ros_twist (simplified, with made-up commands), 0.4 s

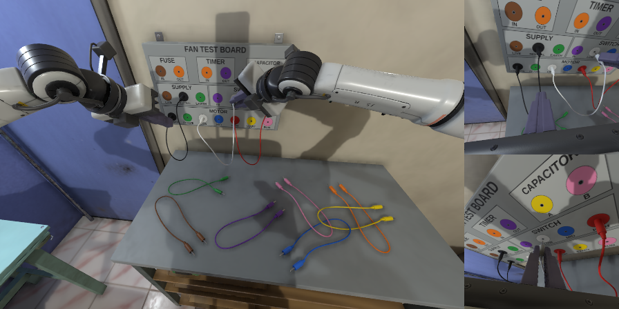R 670 -13 288, 76 41 -50, -8 -71 -70, 11. L 591 187 259, 69 -26 -68, -11 -96 26, 0. Base. Head 0 40. Camera 155 0 503, 77 0 -64, 0 -100 0

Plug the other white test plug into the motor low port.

right_twist: {linear: {x: 0.038, y: -0.004, z: 0.001}, angular: {x: 0.00, y: 0.00, z: -0.02}}
right_gripper: {position: 0.000}
left_twist: {linear: {x: 0.000, y: 0.000, z: 0.000}, angular: {x: 0.00, y: 0.00, z: 0.00}}
left_gripper: {position: 0.000}
cmd_vel: {linear: {x: 0.000, y: 0.000}, angular: {z: 0.000}}
head: {pan: 0.00, tilt: 0.00}
